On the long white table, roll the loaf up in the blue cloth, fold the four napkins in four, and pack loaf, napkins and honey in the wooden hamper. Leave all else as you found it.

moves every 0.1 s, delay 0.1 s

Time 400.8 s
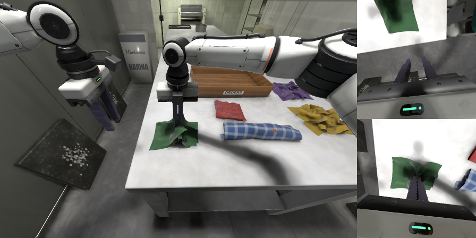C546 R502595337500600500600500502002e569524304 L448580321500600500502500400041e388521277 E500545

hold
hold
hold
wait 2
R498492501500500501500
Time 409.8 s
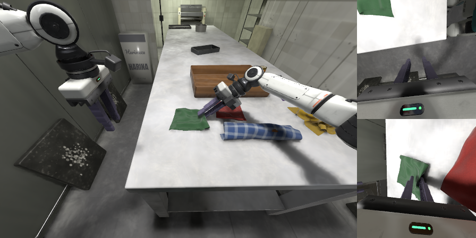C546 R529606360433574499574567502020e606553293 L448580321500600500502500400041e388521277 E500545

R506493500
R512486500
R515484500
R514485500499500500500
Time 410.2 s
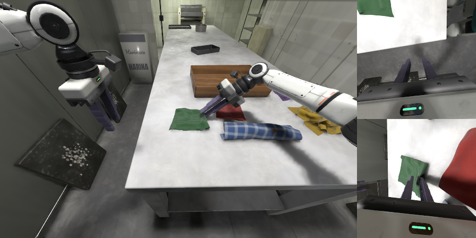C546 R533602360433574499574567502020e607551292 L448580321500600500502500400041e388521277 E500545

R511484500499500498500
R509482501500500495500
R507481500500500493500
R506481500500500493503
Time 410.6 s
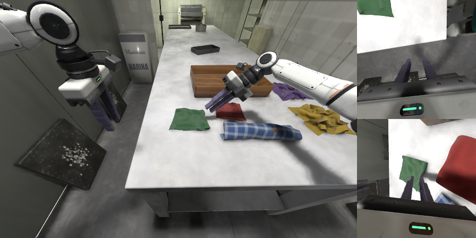C546 R538595361437578499578563501020e608547292 L448580321500600500502500400041e388521277 E500545

R507482500500500493500e498482503
R507482500500500493500e496480503
R507481500500500493500
R506482500500500493500
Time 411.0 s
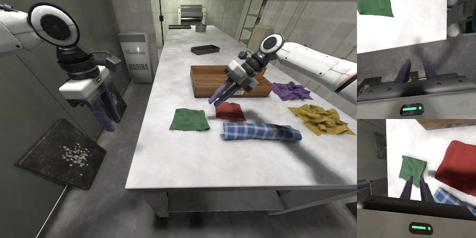C546 R541587361446584499584554501023e607539293 L448580321500600500502500400041e388521277 E500545

R503489500
R501497500
hold
hold
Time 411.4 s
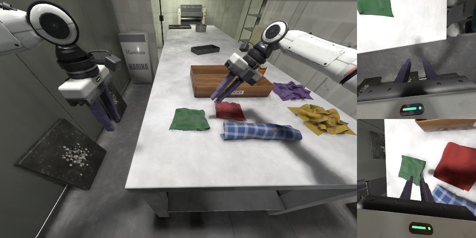C546 R542582361450586499586550501023e606536293 L448580321500600500502500400041e388521276 E500545

hold
B500500497
B500500490
B500500483
B500500477
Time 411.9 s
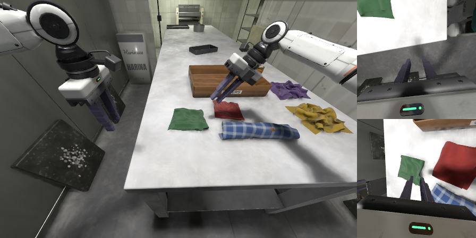C546 R542582361450586499586550502023e606536294 L448580321500600500502500400041e387521276 E500545

R501500500 B500500470
B500500463
R501500499 L501500501 B500500457
R501500499 B500500452
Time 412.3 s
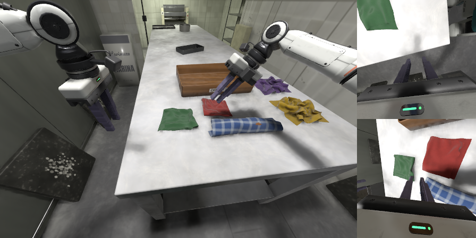C546 R542582361450586499586550502023e605536295 L448580321500600500502500400041e387521275 E500545

R501500500 L501500500 B500500447
B500500441
B500500436
B500500432
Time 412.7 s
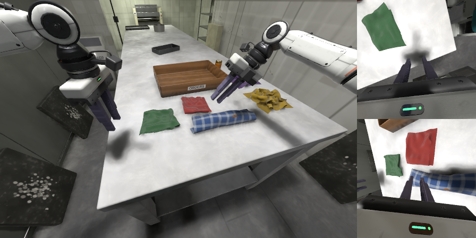C546 R542582361450586499586550502023e604536296 L448580321500600500502500400041e387521274 E500545

B500500429
B500500425
R501500500 B500500422
L501500500 B500500420
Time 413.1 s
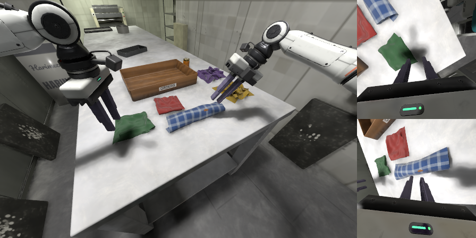C546 R542582361450586499586550502023e604536296 L448580321500600500502500400041e386521273 E500545

B500500419
B500500418
B500500417
B500500417
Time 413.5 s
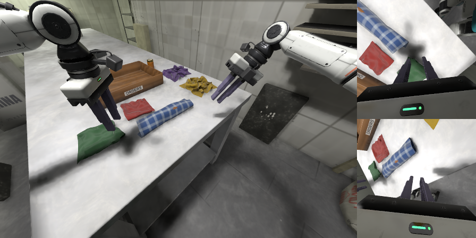C546 R542582361449586499586551501023e604536296 L448580321500600500502500400041e386521273 E500545

B500500418
B500500419
B500500421
B500500423
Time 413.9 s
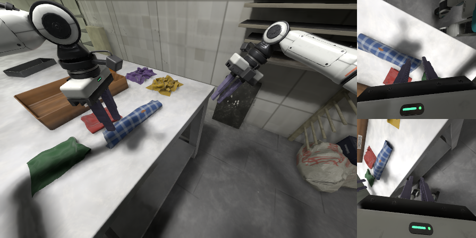C546 R542582361449586499586551501023e604536296 L448580321500600500502500400041e386521273 E500545

B500500426
B500500429
B500500433
B500500437
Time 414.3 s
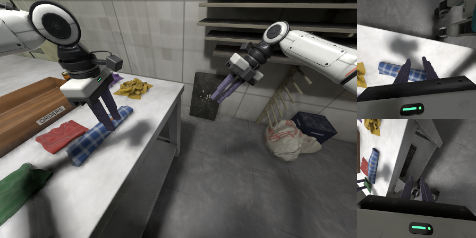C546 R542582361449586499586551502023e604536296 L448580321500600500502500400041e387521274 E500545

B500500442
R499500500 L499500500 B500500448
B500500454
B500500459
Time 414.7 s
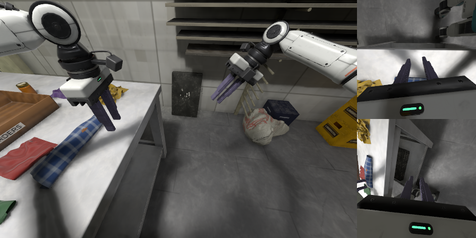C546 R542582361449586499586551502023e605536295 L448580321500600500502500400041e387521275 E500545

B500500465
B500500471
R499500500 B500500478
L499500499 B500500485
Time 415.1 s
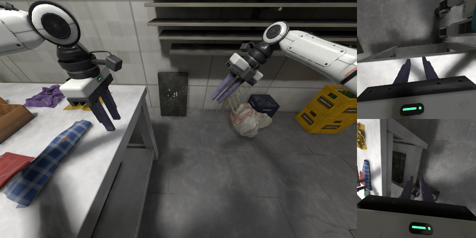C546 R542582361449586499586551502023e606536294 L448580321500600500502500400041e387521276 E500545

R498500500 L499500499500499500500 B500500492
B501500498
L499500500500500500500 B505500500
B511500500
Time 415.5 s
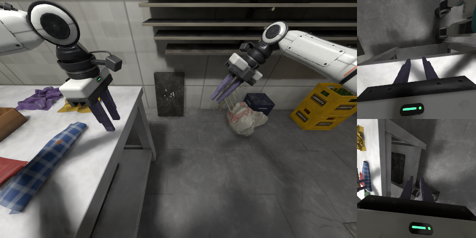C545 R542582361450586499586551502023e606536293 L448580321500600500502500400041e388521277 E500545

B518500500
B525500500
B531500499
B536500499
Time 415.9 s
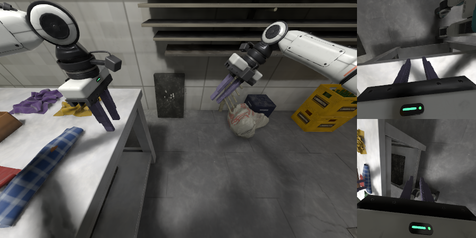C545 R542582361450586499586550502023e606536292 L448580321500600500502500400041e388521275 E500545

B542500500
B547500500
B551500499
B555500499
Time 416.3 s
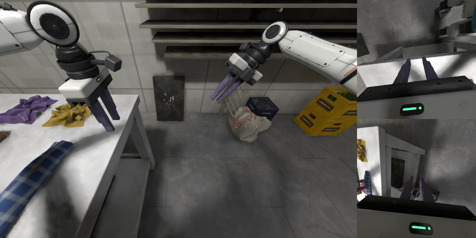C546 R542582361450586499586550502023e606536291 L448580321500600500502500400041e388521274 E500545

B559500499
B563500500
B566500500
B568500499
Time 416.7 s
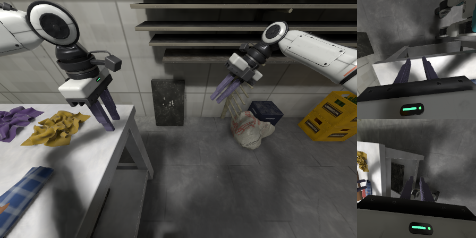C545 R542582361450586499586550502023e606536290 L448580321500600500502500400041e388521273 E500545

B570500499
B571500499
B572500499
B572500499
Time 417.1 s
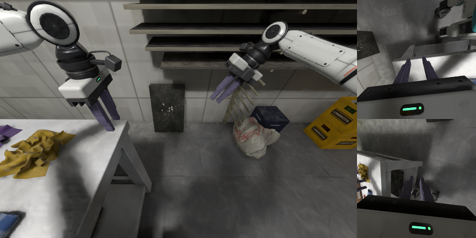C546 R542582361450586499586550502023e606536289 L448580321500600500502500400041e388521272 E500545

B571500500
B570500500
B568500499
B566500499
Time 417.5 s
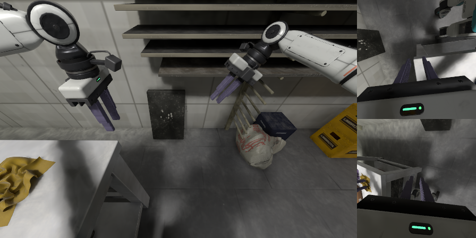C546 R542582361450586499586550502023e606536290 L448580321500600500502500400041e388521273 E500545

B564500499
B561500499
B557500500
B552500500
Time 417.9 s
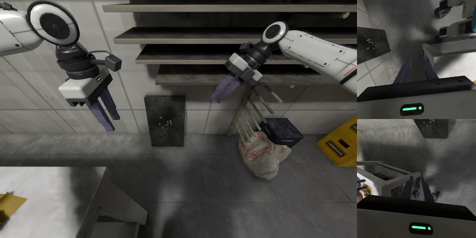C546 R542583361450586499586550501023e606536290 L448580321500600500502500400041e388521273 E500545

R500499499 B547500499
B542500499
B538500500
B532500500
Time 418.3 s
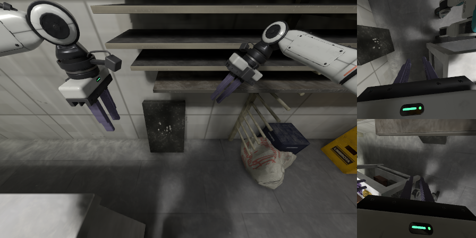C546 R542582361450586499586550501023e606536291 L448580321500600500502500400041e388521274 E500545

B526500500
B519500500
B513500500
B507500500
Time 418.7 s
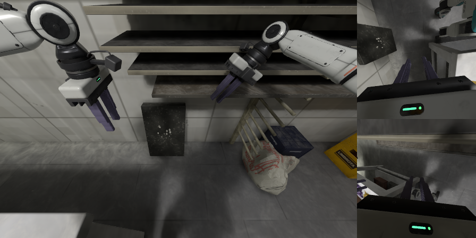C546 R542583361450586499586550501023e606536292 L448580321500600500502500400041e388521276 E500545

B502500501
B500500506
B500500513
L500500501 B500500520
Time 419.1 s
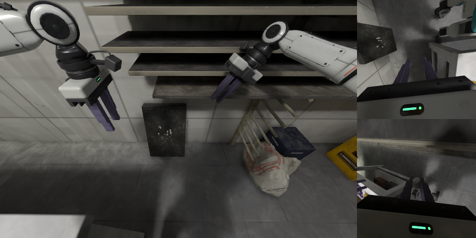C545 R542582361449586499586551502023e606536293 L448580321500600500502500400041e388521277 E500545

B500500526
R499500500 B500500533
L499500499 B501500539
B501500545
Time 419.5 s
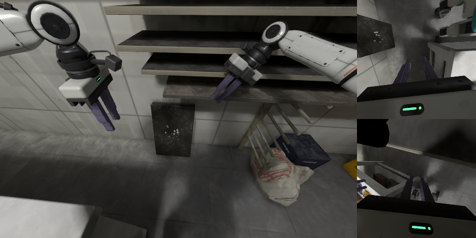C546 R542582361449586499586551502023e607536292 L448580321500600500502500400041e389521279 E500545

B500500550
B499500556
R499499500 B500500561
B500500565
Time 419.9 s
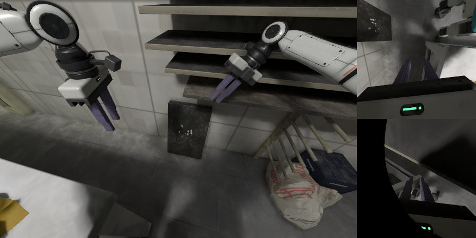C546 R542582361450586499586550501023e608536291 L448580321500600500502500400041e389521279 E500545

B500500569
L499500499 B500500573
B500500576
B500500578
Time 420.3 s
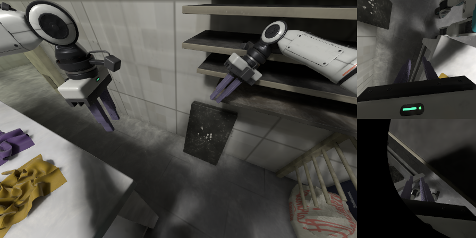C546 R541582361450586499586550502023e608536291 L447580321500600500502500400041e389521280 E500545

B500500580
B500500582
R499500500 B500500583
B500500583
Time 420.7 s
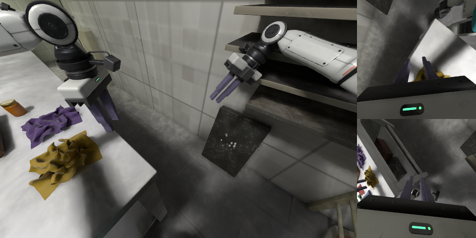C546 R541582361450586499586550502023e608536290 L447580321500600500502500400041e389521280 E500545

B500500583
B500500582
B500500581
B500500579
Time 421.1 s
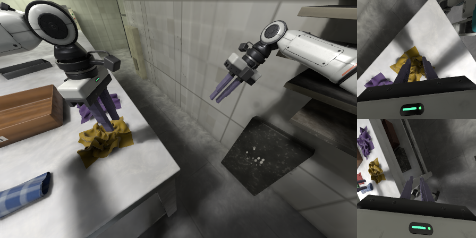C546 R541582361450586499586550501023e608536291 L447580321500600500502500400041e389521280 E500545

B500500576
B500500573
B500500570
R501500500 B500500567
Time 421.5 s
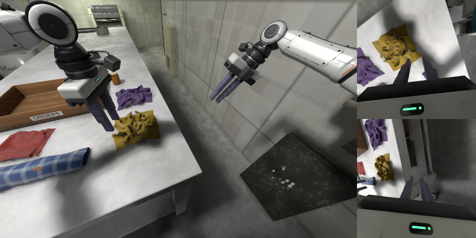C546 R541582361450586499586550501023e607536291 L447580321500600500502500400041e389521279 E500545

B500500562
R501500500500500500500 B500500557
L501500500 B500500552
B500500546
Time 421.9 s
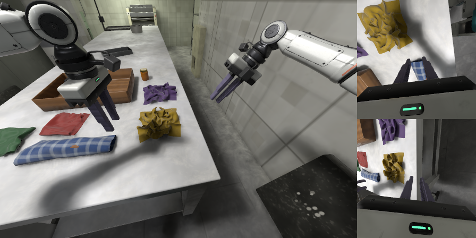C546 R541582361450586498586550501023e607536292 L447580321500600500502500400041e389521279 E500545

B500500540
B500500535
R501500499 B500500529
L501500501 B500500521
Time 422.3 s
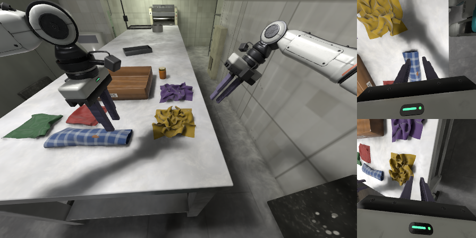C546 R541582361450586498586550502023e606536293 L448580321500600500502500400041e388521278 E500545

B500500514
R502500500 B500500508
R501500500
hold
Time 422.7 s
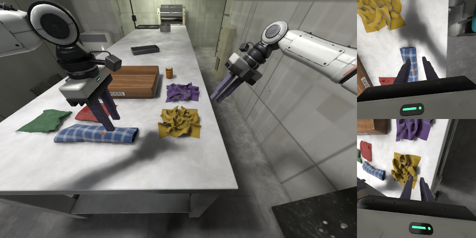C546 R542582361450586499586550501023e606536293 L448580321500600500502500400041e388521277 E500545

hold
R498500496502494497500 L504500502500499500500
R495500492504488495503 L509501504500498500500
R493500490505486494500 L511501504500498500500
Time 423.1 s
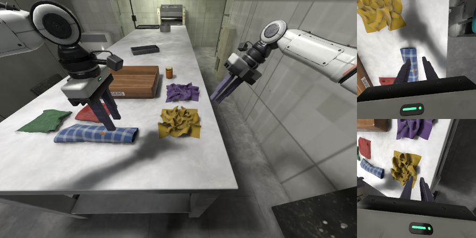C546 R541582359452588498587548508023e605535294 L449580322500600500503500400041e388521277 E500545

R494501491505486494500 L511501504500498500500
R494501491505486494500 L510501504500497500500
R494500491505486494500 L510501504500497500497
R494500491505486494500 L510501504500498500500
